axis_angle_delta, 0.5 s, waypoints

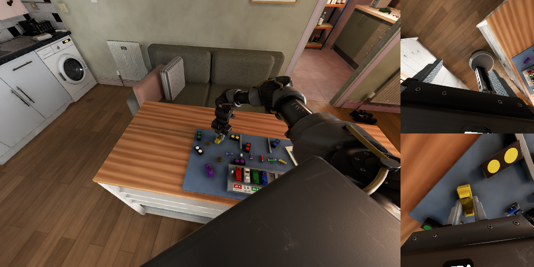R 558 -414 31, 0 0 -100, -92 -40 0, 25. L 463 432 568, 0 0 -100, 0 -100 0, 110. Base. Head -29 50. Camera 118 -37 741, 57 -31 -76, -48 -88 0

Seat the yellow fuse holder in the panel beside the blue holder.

right position: -2.6 -0.6 3.5; rotation: -0.03 0.01 1.00 1.7; gripper: 0.0
left position: 0.0 0.0 0.0
base: 0.0 0.0 0.0
